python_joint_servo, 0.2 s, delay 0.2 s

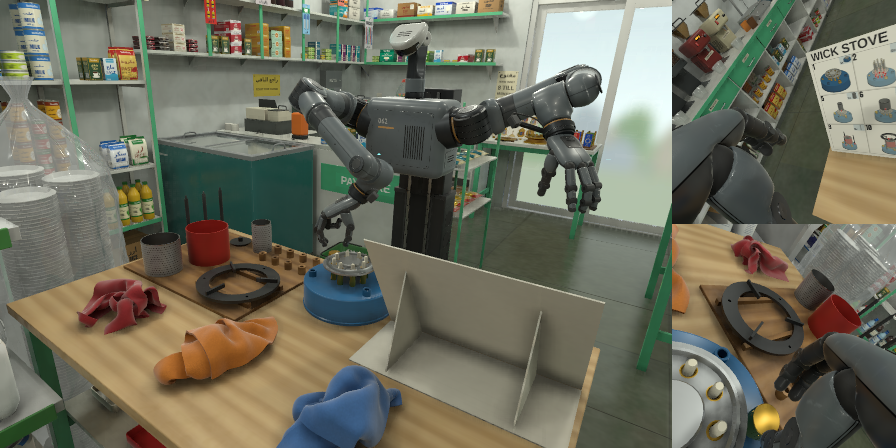R joints 104 22 -106 82 -93 89 -40, 504 7 139, 0 0 -100, 46 -89 0, 40, tips 16 18 123, 26 75 125, 6 75 124, -13 40 66. L joints 71 139 -74 116 -91 59 -132, 399 522 332, 0 0 -100, -70 -71 0, 96, tips 17 13 122, 29 -106 123, 6 -107 125, -18 -107 121. Torso joints 683. Camera 1417 636 579, -78 -53 -33, -57 82 2
right.servo_j([1.820, 0.385, -1.852, 1.426, -1.631, 1.556, -0.693])
right.gripper.move(0.040)
right.move_thumb(0.016, 0.018, 0.123)
right.move_index(0.026, 0.075, 0.125)
right.move_middle(0.006, 0.075, 0.124)
right.move_ring(-0.013, 0.040, 0.066)
left.servo_j([1.236, 2.419, -1.297, 2.030, -1.593, 1.032, -2.300])
left.gripper.move(0.096)
left.move_thumb(0.017, 0.013, 0.122)
left.move_index(0.029, -0.106, 0.123)
left.move_middle(0.006, -0.107, 0.125)
left.move_ring(-0.018, -0.107, 0.121)
torso.move(0.683)

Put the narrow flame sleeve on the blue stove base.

right.servo_j([1.825, 0.438, -1.865, 1.491, -1.648, 1.537, -0.693])
right.gripper.move(0.060)
right.move_thumb(0.016, 0.006, 0.123)
right.move_index(0.027, 0.087, 0.125)
right.move_middle(0.006, 0.087, 0.124)
left.servo_j([1.236, 2.419, -1.296, 2.032, -1.594, 1.034, -2.298])
